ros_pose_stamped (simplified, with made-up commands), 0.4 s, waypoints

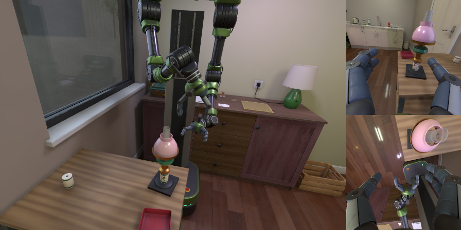R 553 91 1133, 0 0 -100, -22 -98 0, 95, tips 0 -57 146, 12 56 147, -12 56 147. L 428 113 953, 98 -19 0, -19 -98 0, 107, tips 0 63 145, 12 -61 147, -12 -61 147. Base. Camera 1224 62 1420, -91 -8 -41, -11 99 6
right_pose: {position: {x: 0.5528, y: 0.0907, z: 1.1331}, orientation: {x: -0.994, y: 0.110, z: -0.002, w: 0.002}}
right_gripper: {position: 0.0949}
right_thumb: {thumb_x: 0.0000, thumb_y: -0.0565, thumb_z: 0.1457}
right_index: {index_x: 0.0115, index_y: 0.0555, index_z: 0.1468}
right_middle: {middle_x: -0.0115, middle_y: 0.0555, middle_z: 0.1468}
left_pose: {position: {x: 0.4277, y: 0.1133, z: 0.9530}, orientation: {x: 0.704, y: -0.066, z: 0.704, w: 0.067}}
left_gripper: {position: 0.1071}
left_thumb: {thumb_x: 0.0000, thumb_y: 0.0628, thumb_z: 0.1454}
left_index: {index_x: 0.0115, index_y: -0.0615, index_z: 0.1467}
left_middle: {middle_x: -0.0115, middle_y: -0.0615, middle_z: 0.1467}
base: {forward: 0.0000, left: 0.0000, turn_left: 0.000}

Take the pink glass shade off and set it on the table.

right_pose: {position: {x: 0.5542, y: 0.0873, z: 1.1328}, orientation: {x: -0.994, y: 0.109, z: 0.001, w: 0.002}}
right_gripper: {position: 0.0953}
right_thumb: {thumb_x: 0.0000, thumb_y: -0.0567, thumb_z: 0.1461}
right_index: {index_x: 0.0115, index_y: 0.0557, index_z: 0.1470}
right_middle: {middle_x: -0.0115, middle_y: 0.0557, middle_z: 0.1470}
left_pose: {position: {x: 0.4289, y: 0.1107, z: 0.9528}, orientation: {x: 0.704, y: -0.067, z: 0.704, w: 0.066}}
left_thumb: {thumb_x: 0.0000, thumb_y: 0.0624, thumb_z: 0.1460}
left_index: {index_x: 0.0115, index_y: -0.0619, index_z: 0.1467}
left_middle: {middle_x: -0.0115, middle_y: -0.0619, middle_z: 0.1467}
base: {forward: 0.0341, left: -0.0609, turn_left: -0.025}
